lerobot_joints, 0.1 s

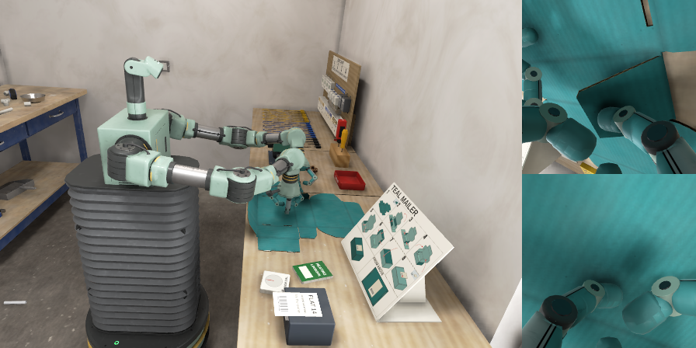R joints 83 12 -83 68 -130 107 112, 588 -26 13, 1 9 -100, 1 100 9, 12, tips 0 3 143, 17 10 109, -17 9 109. L joints 72 22 -54 60 -122 97 102, 656 86 54, 11 -58 -81, -15 80 -59, 10, tips 0 -1 145, 16 -9 108, -16 -9 108. Torso joints 254. Base. Camera 422 -1215 721, 4 91 -42, 100 -2 6
{"right_j1.pos": 83.3, "right_j2.pos": 11.5, "right_j3.pos": -83.0, "right_j4.pos": 67.7, "right_j5.pos": -129.9, "right_j6.pos": 106.8, "right_j7.pos": 112.1, "right_grip.pos": 8, "right_thumb_x.pos": 0.0, "right_thumb_y.pos": 3.2, "right_thumb_z.pos": 143.2, "right_index_x.pos": 16.7, "right_index_y.pos": 9.6, "right_index_z.pos": 108.7, "right_middle_x.pos": -16.6, "right_middle_y.pos": 9.4, "right_middle_z.pos": 108.5, "left_j1.pos": 72.2, "left_j2.pos": 21.7, "left_j3.pos": -54.3, "left_j4.pos": 59.8, "left_j5.pos": -122.4, "left_j6.pos": 97.2, "left_j7.pos": 101.5, "left_grip.pos": 7, "left_thumb_x.pos": 0.0, "left_thumb_y.pos": -1.3, "left_thumb_z.pos": 145.5, "left_index_x.pos": 16.2, "left_index_y.pos": -9.4, "left_index_z.pos": 108.3, "left_middle_x.pos": -16.1, "left_middle_y.pos": -9.5, "left_middle_z.pos": 108.2, "t1.pos": 253.8, "forward.pos": 0.0, "left.pos": 0.0, "turn_left.pos": 0.0}

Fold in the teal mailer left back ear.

{"right_j1.pos": 81.8, "right_j2.pos": 11.2, "right_j3.pos": -83.9, "right_j4.pos": 66.7, "right_j5.pos": -130.6, "right_j6.pos": 105.9, "right_j7.pos": 112.0, "right_grip.pos": 24, "right_thumb_x.pos": 0.0, "right_thumb_y.pos": -36.2, "right_thumb_z.pos": 157.0, "right_index_x.pos": 16.8, "right_index_y.pos": 9.6, "right_index_z.pos": 108.8, "right_middle_x.pos": -16.3, "right_middle_y.pos": 9.3, "right_middle_z.pos": 109.0, "left_j1.pos": 73.1, "left_j2.pos": 24.8, "left_j3.pos": -54.4, "left_j4.pos": 58.6, "left_j5.pos": -120.6, "left_j6.pos": 99.1, "left_j7.pos": 97.6, "left_grip.pos": 7, "left_thumb_x.pos": 0.0, "left_thumb_y.pos": -1.5, "left_thumb_z.pos": 145.3, "left_index_x.pos": 16.2, "left_index_y.pos": -9.5, "left_index_z.pos": 108.2, "left_middle_x.pos": -16.2, "left_middle_y.pos": -9.6, "left_middle_z.pos": 108.1, "t1.pos": 253.2, "forward.pos": 0.0, "left.pos": 0.0, "turn_left.pos": 0.0}
